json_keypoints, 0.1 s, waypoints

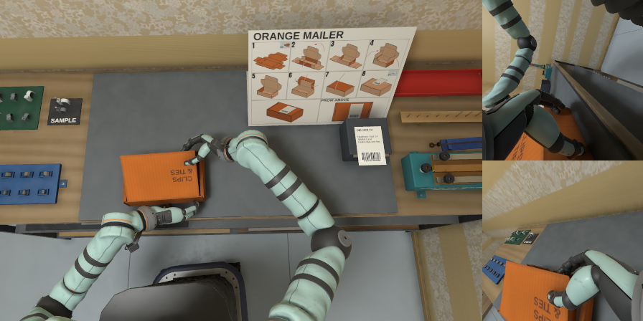R 502 -75 925, -35 85 -40, 88 15 -46, 37, tips 13 19 104, 18 63 105, 3 74 105. L 386 -44 839, 49 -21 -85, 11 98 -17, 63, tips 13 -1 104, 18 -77 105, 3 -77 105. Base. Camera 222 -198 1808, 28 -2 -96, -9 -100 0
{"right": {"points": [543.7, -176.9, 972.7, 476.8, -79.5, 937.5, 526.4, -71.1, 911.7], "thumb": [13.0, 19.2, 103.8], "index": [18.4, 62.9, 105.3], "middle": [3.4, 73.7, 105.1]}, "left": {"points": [326.7, -19.2, 940.8, 390.6, -3.2, 832.2, 381.2, -84.8, 846.6], "thumb": [13.0, -1.3, 104.5], "index": [18.0, -77.0, 105.2], "middle": [3.3, -77.4, 105.0]}, "base": [0.0, 0.0, 0.000]}

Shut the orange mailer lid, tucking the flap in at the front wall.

{"right": {"points": [555.5, -176.8, 950.8, 485.1, -79.4, 924.4, 529.0, -71.4, 892.9], "thumb": [12.6, 19.9, 103.7], "index": [17.8, 60.7, 105.2], "middle": [3.3, 73.3, 105.1]}, "left": {"points": [327.5, -19.2, 940.9, 390.5, -3.1, 831.8, 381.7, -84.7, 846.5], "thumb": [11.7, -1.2, 104.3], "index": [18.0, -77.2, 105.1], "middle": [3.2, -77.3, 105.0]}, "base": [0.0, -0.1, -0.001]}
